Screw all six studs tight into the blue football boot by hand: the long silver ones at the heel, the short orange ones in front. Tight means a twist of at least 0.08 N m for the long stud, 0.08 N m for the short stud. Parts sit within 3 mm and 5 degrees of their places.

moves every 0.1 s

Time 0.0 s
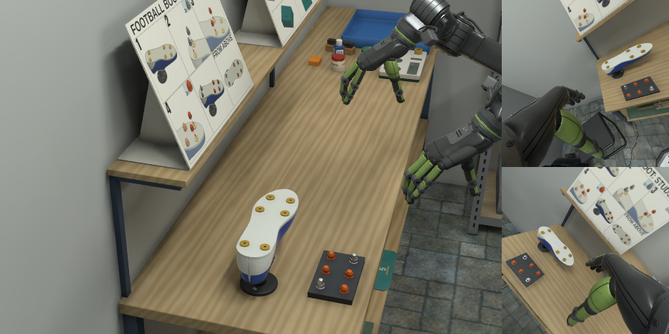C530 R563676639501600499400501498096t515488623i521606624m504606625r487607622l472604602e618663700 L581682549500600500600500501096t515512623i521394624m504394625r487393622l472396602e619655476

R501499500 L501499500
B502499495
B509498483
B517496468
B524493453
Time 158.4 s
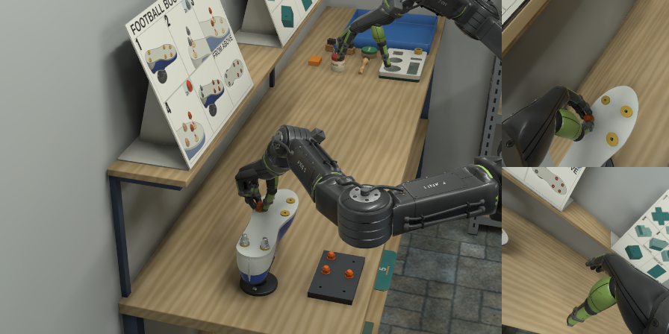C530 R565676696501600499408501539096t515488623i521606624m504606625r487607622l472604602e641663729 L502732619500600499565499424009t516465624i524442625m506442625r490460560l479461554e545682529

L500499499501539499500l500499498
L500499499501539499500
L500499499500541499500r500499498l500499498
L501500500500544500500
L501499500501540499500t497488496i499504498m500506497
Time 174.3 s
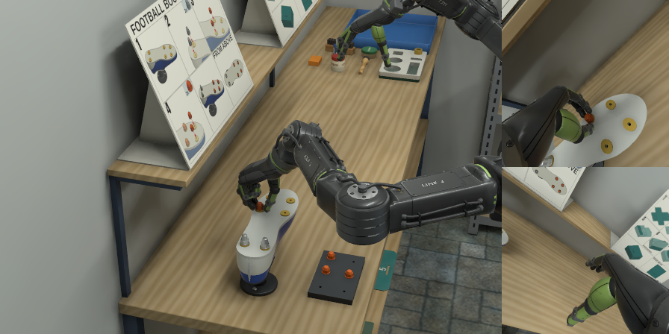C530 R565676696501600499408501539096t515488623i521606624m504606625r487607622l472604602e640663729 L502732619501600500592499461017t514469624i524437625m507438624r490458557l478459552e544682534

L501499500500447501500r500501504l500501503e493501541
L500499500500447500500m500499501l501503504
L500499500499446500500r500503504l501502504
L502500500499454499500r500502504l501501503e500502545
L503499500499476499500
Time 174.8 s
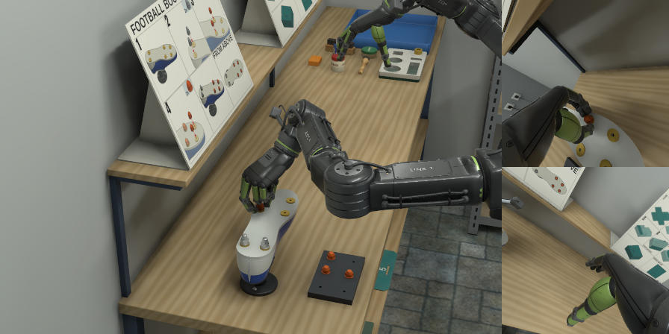C530 R565676696501600499408501539096t515488623i521606624m504606625r487607622l472604602e641663729 L501732619500600501585500552018t514470624i524437625m507437625r490460563l479461557e542684557

L502499499499493500500l500500502
Lr500499501
Lr500499501
Lt501496500i500505500m500505500r500499501l500500501
L500499499
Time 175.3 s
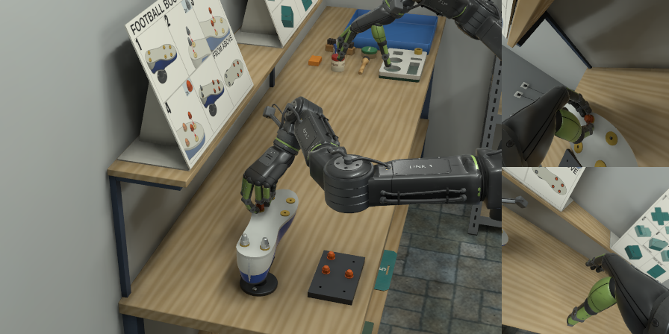C530 R565676696500600499408501539096t515488623i521606624m504606625r487607622l472604602e641663729 L502732619500600500582500558017t515469624i524437625m507437625r490460565l478461559e542683559

L500499499500502500500
L501499499500503500500t500499500i499500500m499501500
L501499498500508500500t501494498i499502499m499503498r500500499l501500499
L501499498500520500500t501489496i499505498m499505497r500500497l501500497
L500499498500531499500t501487496i499506498m500506497
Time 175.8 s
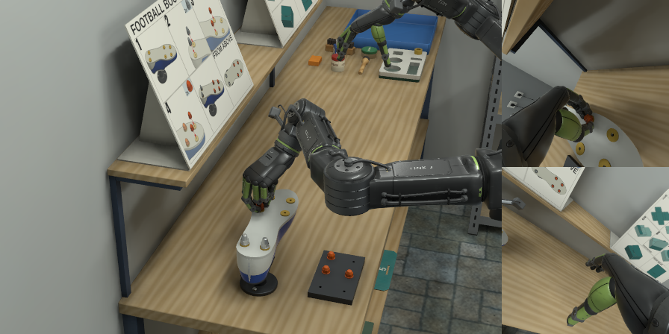C530 R565676696501600499408501539096t515488623i521606624m504606625r487607622l472604602e641663729 L502732619500600499590500544010t516467624i523441625m506441625r490460565l479461558e541683555

L500499498501540499500i499506498r500500497
L500498499501546500500r500500497l501499497e503495460
L501498499501548500500
L501499499501548500500t499488496r500500497
L501499500501548500500t498488496r499500497l500500498
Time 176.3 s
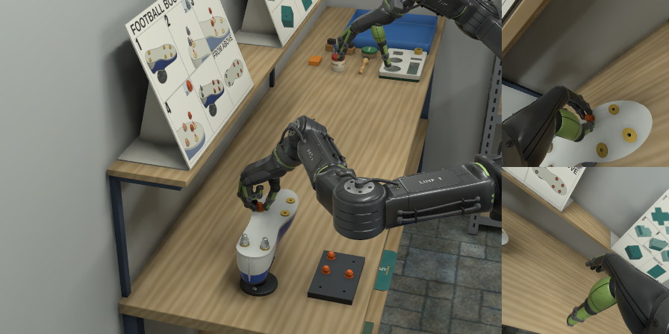C530 R565676696501600499408501539096t515488623i521606624m504606625r487607622l472604602e641663729 L502732618501600500593499462009t517466624i524441625m506443624r491460560l480460554e544682534

L502499501500546500500t496492498i499505499m500502500l500500498e505497481
L502499502500542500500t498493498i499507498r500499498l500500498
L502499501500540500500t501492498i498508498m500501500r500499498l500499498
L502499500500539500500t502490497i498508497m500502499
L502499500500538500500r499499499
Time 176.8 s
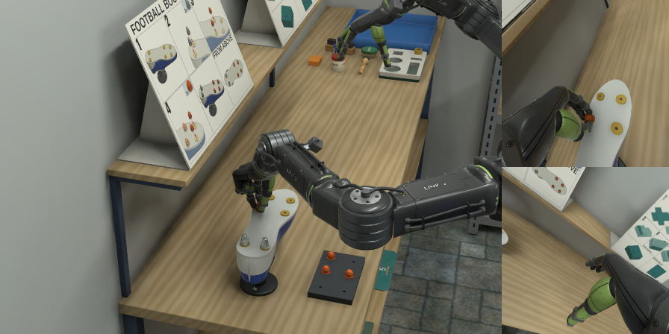C530 R565676696501600499408501539096t515488623i521606624m504606625r487607622l472604602e641663729 L501732619500600499538499408007t513465624i523441625m506444624r490459557l479459551e545683529

L502499499500539499500l500499499
L502499499500542499500r500498499
L503499500501540500500
L503499500501523500500e496499521
L503499499500507500500
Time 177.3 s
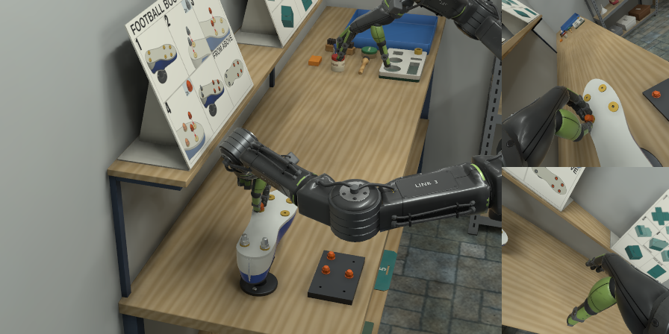C530 R565676696501600499408501539096t515488623i521606624m504606625r487607622l472604602e641663729 L501732619501600501475501403007t513465624i523441625m506444624r490457556l478458551e543686541

hold
hold
L503499499499498500500t502493498i499505499m500501500
L503499499499493500500t501498500i500501500m500501500
L502499498499479500500t500502500i500498500m500498500
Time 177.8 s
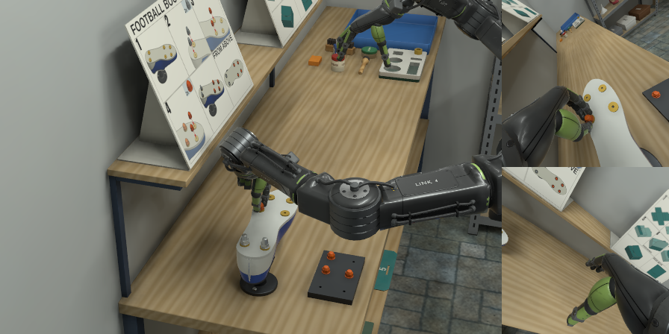C530 R565676696501600499408501539096t515488623i521606624m504606625r487607622l472604602e641663729 L501732619501600500478501402008t512465624i523441625m505444624r490457556l478458551e543685540

L502500498499464501500t500503500i500496500m500496500
L502500498500458501500m500497500
L502499499500459501500i500498500
L501499499500461501500t501500500
L501499500501460501500
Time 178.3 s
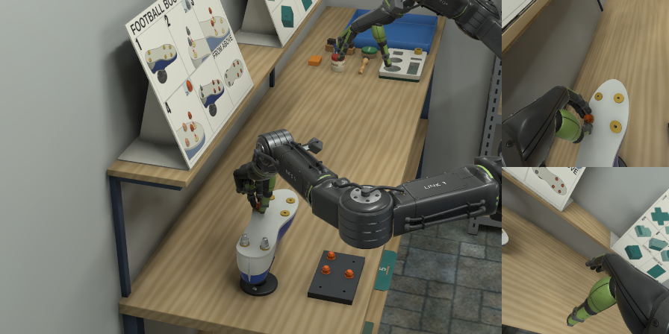C530 R565676696501600499408501539096t515488623i521606624m504606625r487607622l472604602e641663729 L502732619501600499547499412015t512468624i523437625m505439625r490457556l478458551e545682529

L501499500501460501500
L501498500500459501500m500501499
L501498500500454500500
L500498500500449500500
L501499501500447501500e492499542
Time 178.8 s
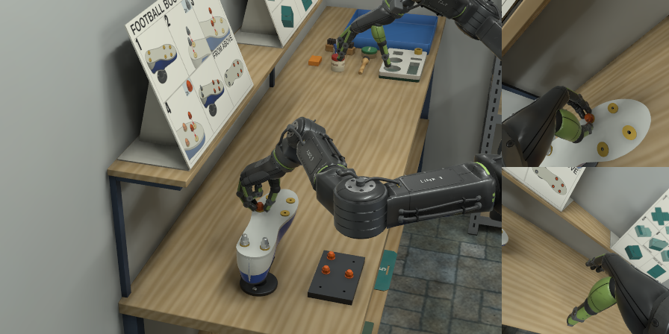C530 R565676696501600499408501539096t515488623i521606624m504606625r487607622l472604602e641663729 L502732619501600500597499476014t513468624i523437625m505441624r490457556l478458551e543681537

L501499501500446501500m500498501r500500501l500500501
L500498500499446500500t501501500m500497501r500501502l500501501
L501499499499450500500l501503503
L502499500499469500500r500501502e501500533
L502499499499489500500t502500500l501501502
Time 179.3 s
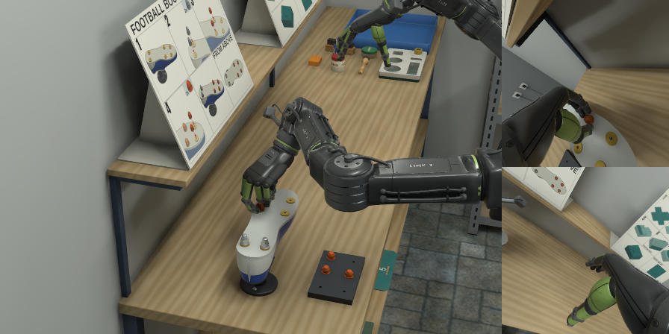C530 R565676696501600499408501539096t515488623i521606624m504606625r487607622l472604602e641663729 L502732619500600500581500559017t513469624i523437625m505438625r490458558l479461553e542682559

L501498498500498500500m501499500r500500502l500500502
Li500499500r500500502l500499504
Lt501496500i500504500m501504500r500501507l500500506
hold
L501500500500501500500
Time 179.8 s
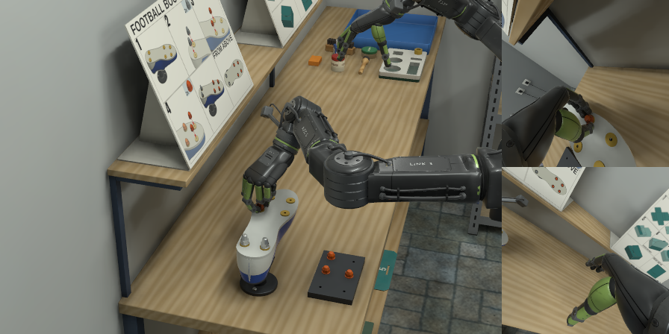C530 R565676696500600499408501539096t515488623i521606624m504606625r487607622l472604602e641663729 L502732619500600500580500561013t515468624i523440625m507440625r490459565l479461559e542682560

L500499499500503500500t500499500i500500499m500499500
L500499498500506500500t501495498i500501499m499501499r500500499l500500498
L501499498500516500500t501490497i500503498m499503498r500500497l501500497
L501499499500528500500t501491497i500503499
L500499498500538500500i499503499r500500497l501499497
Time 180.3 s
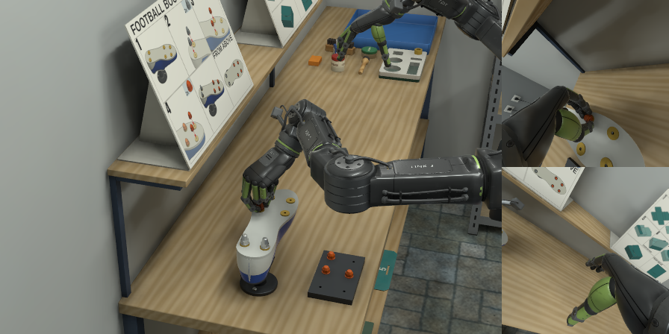C530 R565676696501600499408501539096t515488623i521606624m504606625r487607622l472604602e641663729 L502732619500600500592500539010t516466624i524441624m506440624r491460563l479461557e541681553

L500499498501545500500t500491497i499504499m500504498r500500497
L500499498501548500500t500490497l500500498e505497457
L500499499500549500500t499489497i499505499m500504499r499500497l500500498
L500499500500548500500l500500498
L500499499501546499500r500500497l500499498e506498476
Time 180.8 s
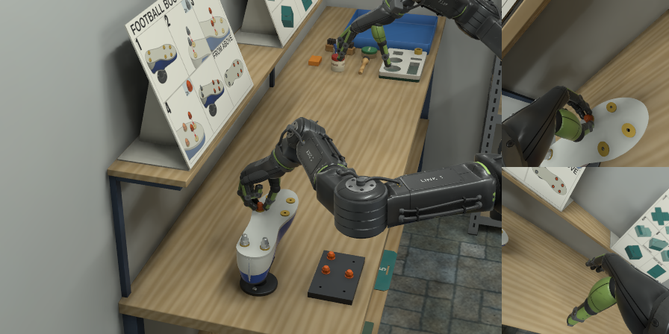C530 R565676696501600499408501539096t515488623i521606624m504606625r487607622l472604602e641663729 L502732619500600499589499454009t516465624i523441625m506442624r490460560l479460554e544681533

L500499499501543499500t499488496m500504499r500499497l500499498
L500499499501541500500i499506498
L500499499501539500500
L500499499501539500500r500499499l500499499
L500499500500539500500
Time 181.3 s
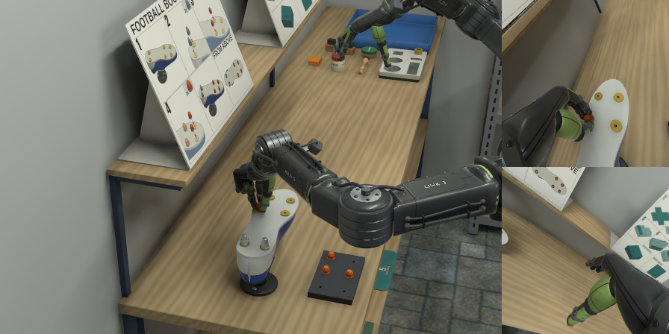C530 R565676696501600499408501539096t515488623i521606624m504606625r487607622l472604602e641663729 L502732619500600500531500405009t516465624i523441625m505442624r490459557l478459552e545682530

L500499499500542499500
L501499499500544499500t498488496r499499499
L501499500501530499500
L502499500501512499500
hold
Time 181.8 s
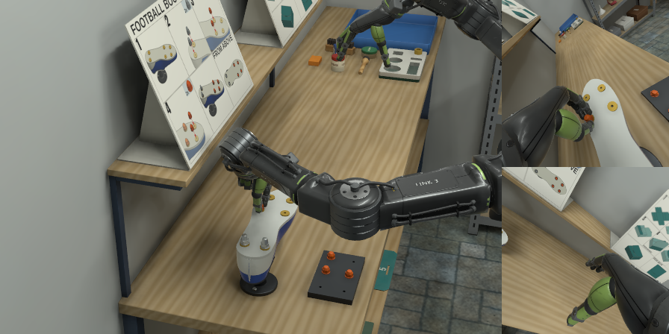C530 R565676696501600499408501539096t515488623i521606624m504606625r487607622l472604602e641663729 L501732619500600500474501403009t516465624i523441625m505442624r489458556l478458551e543686541

hold
hold
hold
L502499500500498500500t498494498i500504499m500502499
L501499500500493500500t500499500i500501500m500501500
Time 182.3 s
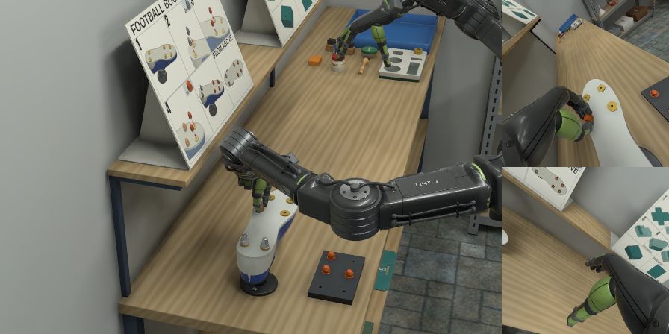C530 R565676696501600499408501539096t515488623i521606624m504606625r487607622l472604602e641663729 L501732619501600500475501403009t516465624i523441625m505442624r489458556l478458551e543686541

L501499500499478500500t500502500i500498500m500498500
L501499500499463501500t500502500i500497500m500497500
L501500499500458501500e505489474
L501499499501460500500
L501499500501461500500
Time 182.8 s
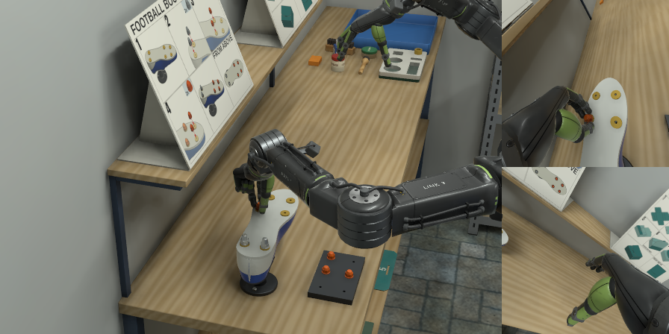C530 R565676696501600499408501539096t515488623i521606624m504606625r487607622l472604602e641663729 L502732619500600499535499406014t516468624i523438625m505439624r489458556l478458551e545682530

L501499500501460500500
L501498500500460500500m500499500r500500501
L501498500500458500500r500501502l500501501
L500499500500452500500i500499500
L500499500500448500500t500501500r500501504l500501501
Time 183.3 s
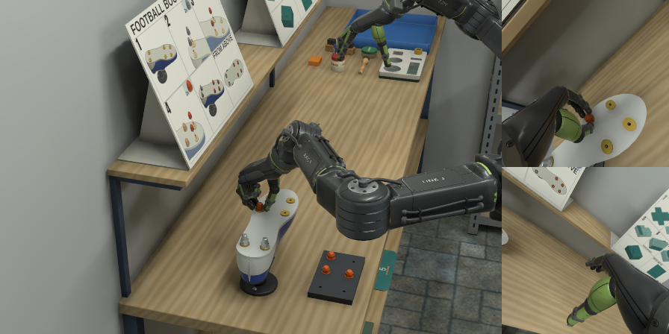C530 R565676696501600499408501539096t515488623i521606624m504606625r487607622l472604602e641663729 L502732619501600500592499460015t516468624i523438625m505438624r490458557l478459552e544680534

L501499500500448501500m501499501r500501504l501501505
L501499500499448500500i500499500l501501505
L500499499499447500500e497502550
L501499499499454500500r500500502
L502499499499469500500l500500501
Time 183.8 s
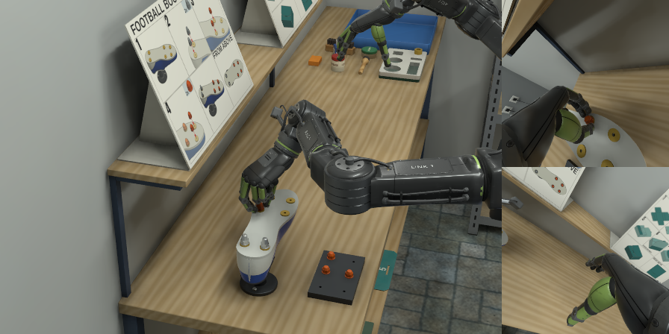C530 R565676696501600499408501539096t515488623i521606624m504606625r487607622l472604602e641663729 L501732619500600501586500550018t515470624i523437625m506437625r490459562l478460557e541682556

L502500499499483499500r500500502
L501500498499493499500m500499500r500500502l500500501
L501499498500498500500t500501500r500500502l501500501
Lr500500502
Ll501500501
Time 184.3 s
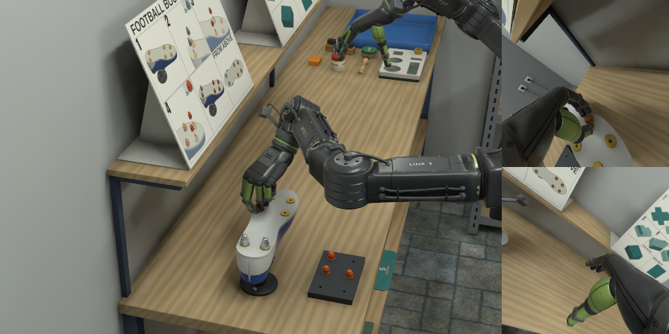C530 R565676696501600499408501539096t515488623i521606624m504606625r487607622l472604602e641663729 L502732619500600500577500563018t515470624i523437625m506436625r490460565l479460558e542682561

Lt500496500i500504500m500505500r500500501l500501501
hold
Lm500505500
Lt500502500i500504500m500505500
Li500504500m500501500
Li500504500
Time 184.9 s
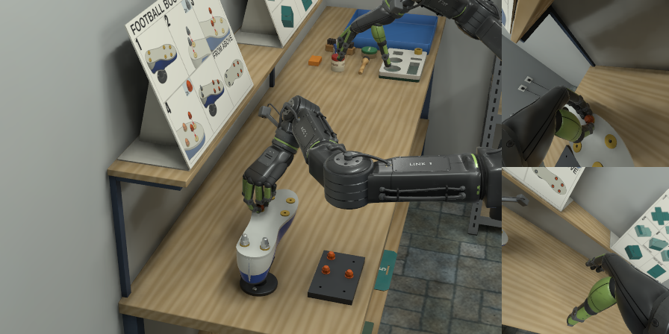C530 R565676696501600499408501539096t515488623i521606624m504606625r487607622l472604602e641663729 L501732619500600500577500563013t515470624i524442625m506442626r490460566l478461559e542682561

Lt500492498i499502499m500504498
Lt501485496i499504498m499507497r500500497l501499498
L502499499500503500500
L501499499500509500500t501485496i499506498m499508497l501499497
L501499499500519500500t501487496m500509496r500500497l501500498
L500499499500531500500t501486496i499507498l501500498e499495471
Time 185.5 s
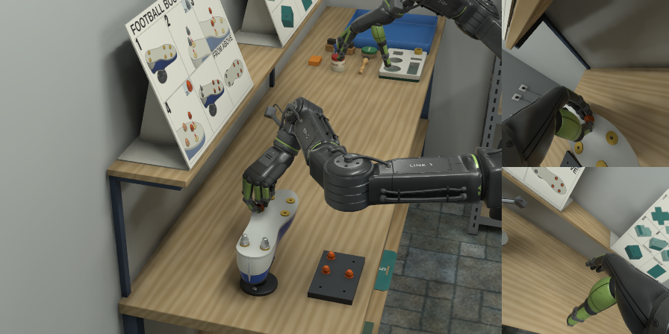C530 R565676696501600499408501539096t515488623i521606624m504606625r487607622l472604602e641663729 L502732619500600500586500551008t516466624i524443625m505442626r490460562l479460556e541682557

L500499499500539499500i499507497m500510495r500500497l500500498
L500499499501542499500
L500499499501542500500t500485494i498507497r500499497l500500498
L501499500501542500500l500499498e505498467
L501499500500542500500t498486495i498506498m500507497r500499497l500499498
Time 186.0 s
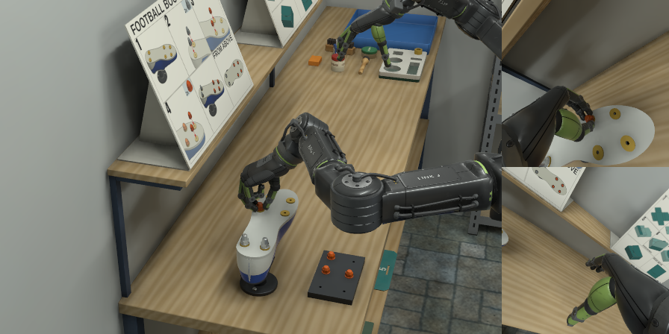C530 R565676696500600499408501539096t515488623i521606624m504606625r487607622l472604602e641663729 L502732619501600500597499476007t518466624i524443625m505444625r490459559l479460553e543681537

L501499501501543500500t497487496l500499498
L501499501501542500500t495487496i498508497m501505498r500499498
L502499502501540500500t495486496i498510497l500499499
L502499502500537500500t494487495i498511496m501502498r500499499l500499499
L503499502500529500500t494485494i497512495m501502498r500499499e500502501
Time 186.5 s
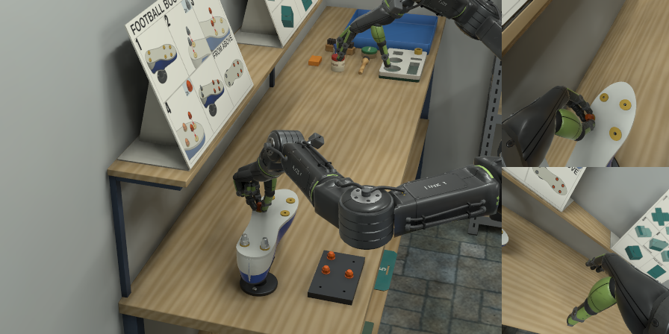C530 R565676696501600499408501539096t515488623i521606624m504606625r487607622l472604602e641663729 L501732618500600500555500416005t519464624i524441625m505448624r490458556l478458551e545682529

L503499502501522500500t494483493i497513495m500503498
L504498502501519500500t493482493i497514495
L505498503500519500500
L505498503499520500500t492482493m501503498
L505498502500520499500t491483493
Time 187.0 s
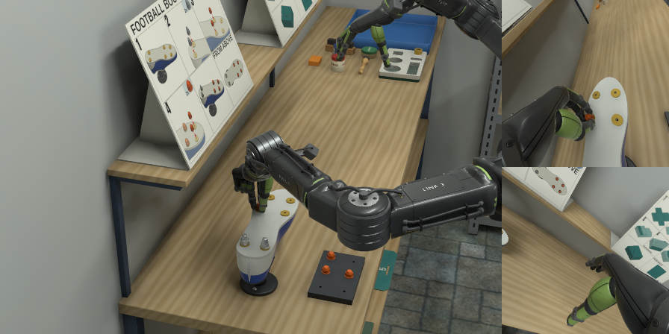C530 R565676696501600499408501539096t515488623i521606624m504606625r487607622l472604602e641663729 L501732618499600500520500402004t520464623i524440625m505448624r490457556l478458551e545684531

L506499502500519499500
L507499502499519499500
L508499501499520499500t500483494i497517494
L508499500499520499500m500500501
L509499500499520499500e496499519
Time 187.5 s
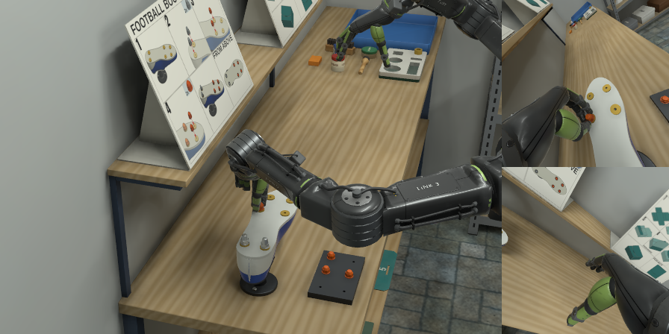C530 R565676696501600499408501539096t515488623i521606624m504606625r487607622l472604602e641663730 L501732619500600501486501401002t512463623i525440626m506451622r490457556l478458551e543686538

L509499500499518499500t502481493i496518493
L509499499499511499500
Lt502479492i495520492
L507500500498502499500
L506500500
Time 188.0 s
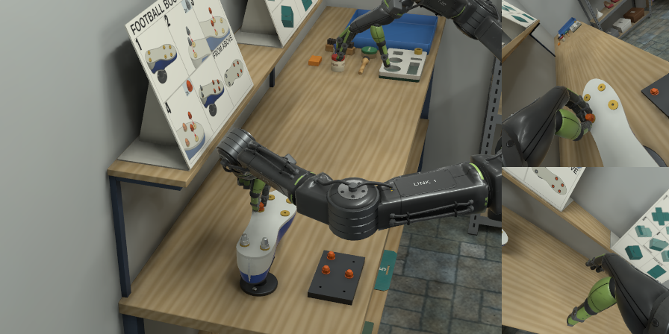C530 R565676696501600499408501539096t515488623i521606624m504606625r487607622l472604602e641663730 L501732619500600502471501404002t512463623i523440626m505452623r490457556l478458551e543685542

Lt503479492i498520492m501497501
hold
L506500500
hold
L506499499t501486495i496514495m500498501
L506496499t500497499i498503499m500499500
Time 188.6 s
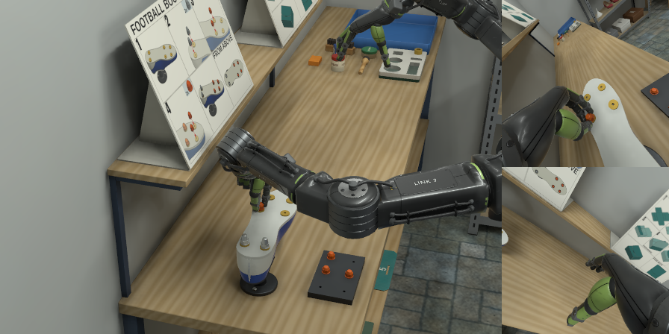C530 R565676696501600499408501539096t515488623i521606624m504606625r487607622l472604602e641663729 L500732619500600501471501404002t513463624i526440626m506452623r490457556l478458551e543685542

L508491499499500500500t500502500i499498500
L512483497499497500500t500504500i500497500m500496500
L517479492499493499500t500506500i500494500m500489501r500500501l500500501
L523483487499488499500t501507500i500493499m501483502r500500503l500502504
L524489484499484500500i499496499m501487502r500503505l500501503
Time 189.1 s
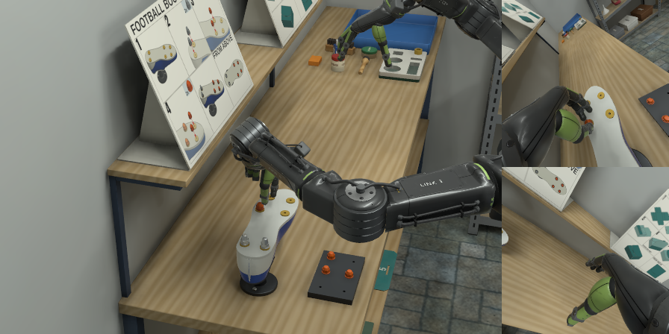C530 R566676696500600499408501539096t515488623i521606624m504606625r487607622l472604602e641663729 L507725616500600500481500402016t513470624i525434626m506442623r490458557l478458552e544683533

L524496484499482500500t502503501m501492502r500502506l500501504
L523500486500482500500i499501500m500497501r500501503e512492467
L523502487500483500500r500500502l501502504e512493471
L523504487500483499500r500500502
L521508488500483499500l501501503
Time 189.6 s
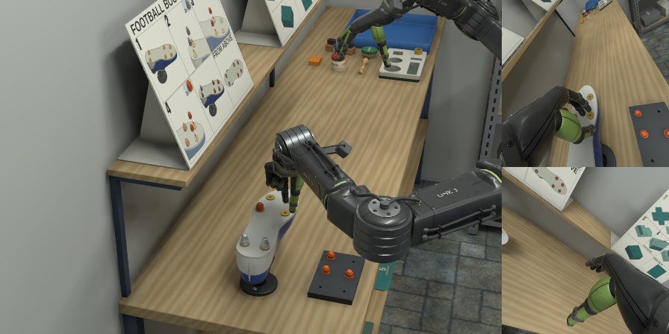C530 R565676696501600499408501539096t515488623i521606624m504606625r487607622l472604602e640664729 L520725609500600500514500401024t515473625i524434625m506434625r490460562l478461558e551680516

L519510489500483500500r500500502
L517514490500482500500r500500502
L516517491500482500500r500500502
L515519492500483500500
L515521492500483500500
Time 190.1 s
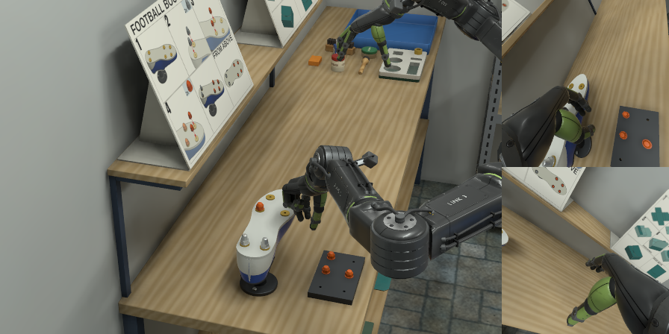C530 R565676696501600499408501539096t515488623i521606624m504606625r487607622l472604602e640663729 L529734604500600500546500411024t515473625i524434625m506434625r490460565l479461559e556682507

L515524491500482500500
L516527491500483500500
L516529492500488500500
L514528492500492500500
L510523494
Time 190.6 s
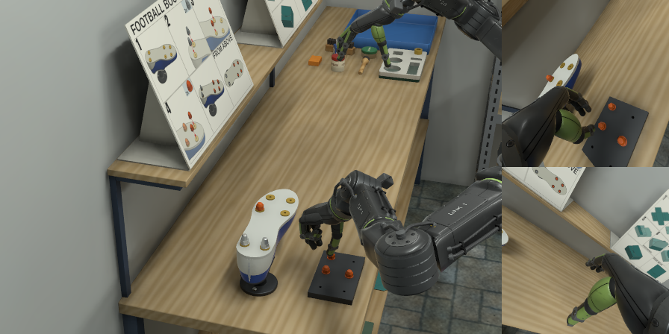C530 R565676696501600499408501539096t515488623i521606624m504606625r487607622l472604602e640663729 L537749599500600500567500426024t515473625i524434625m506434625r490460566l479461559e559688505

L506515497
L503507499
L502503499
hold
hold
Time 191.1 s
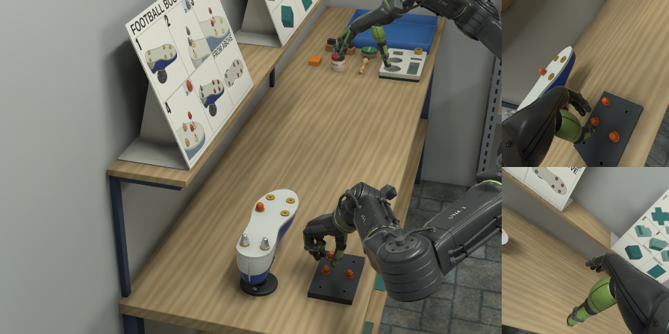C530 R565676696501600499408501539096t515488623i521606624m504606625r487607622l472604602e640663729 L538753598501600500568499426024t515473625i524434625m506434625r490460566l479461559e560690504

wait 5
L501499501
Le498496502
hold
hold
hold
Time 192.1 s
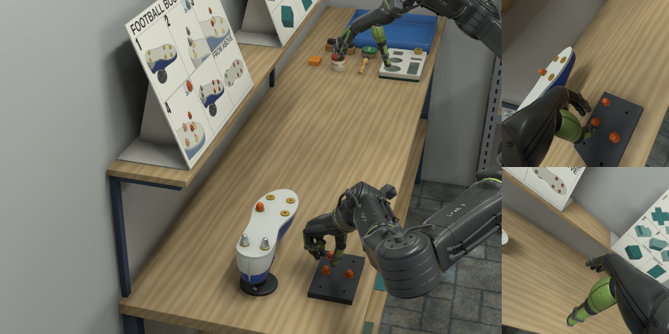C530 R565676696501600499408501539096t515488623i521606624m504606625r487607622l472604602e640663729 L538753599501600500568500426024t515473625i524434625m506434625r490460566l479461559e559689505

L501504500
L501509500
L500513499
L500513499
L501509500
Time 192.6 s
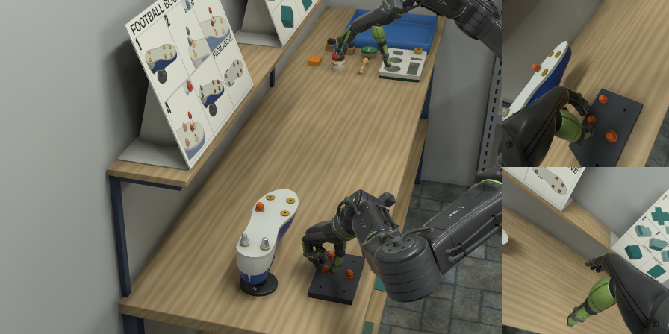C530 R565676696501600499408501539096t515488623i521606624m504606625r487607622l472604602e640663729 L538759598501600500568499426024t515473625i524434625m506434625r490460566l479461559e560692506

L501504500
hold
hold
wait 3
Lt500494500i500505500m500504500
hold
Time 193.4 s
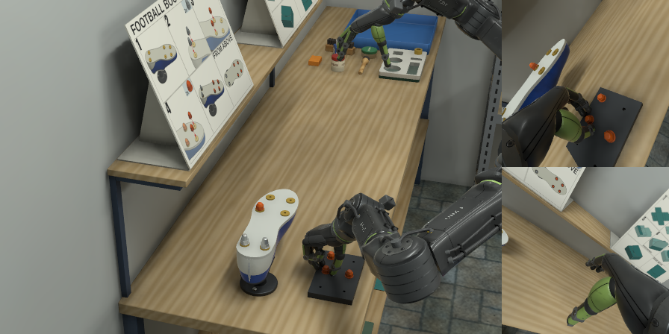C530 R565676696501600499408501539096t515488623i521606624m504606625r487607622l472604602e640663729 L538760598501600500568499426020t515471625i524436626m506436625r490460566l479461559e559692506

Lt500494500i500505500m500504500
Lt500494500i500506500m500505500
Lt500494499i500505500
Lt500499499i500506500m500505500
Li500501499m500505500
